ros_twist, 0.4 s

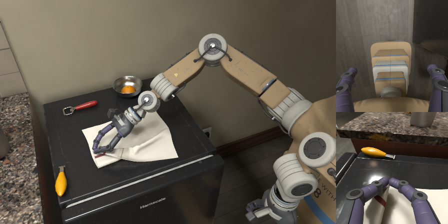R 612 -499 48, 86 7 -50, 7 -100 0, 0, tips 0 -14 146, 0 2 146. L 284 -20 71, 0 0 -100, 0 -100 0, 126, tips 0 75 146, 0 -74 147. Camera 653 196 775, -30 -69 -66, -92 40 0

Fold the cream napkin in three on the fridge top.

right_twist: {linear: {x: 0.006, y: -0.072, z: -0.055}, angular: {x: -0.01, y: 0.04, z: 0.01}}
right_gripper: {position: 0.000}
right_thumb: {thumb_x: 0.000, thumb_y: 0.000, thumb_z: 0.000}
right_index: {index_x: 0.000, index_y: 0.000, index_z: 0.000}
left_twist: {linear: {x: 0.000, y: 0.000, z: 0.000}, angular: {x: 0.00, y: 0.00, z: 0.00}}
left_gripper: {position: 0.126}
left_thumb: {thumb_x: 0.000, thumb_y: 0.000, thumb_z: 0.000}
left_index: {index_x: 0.000, index_y: 0.000, index_z: 0.000}
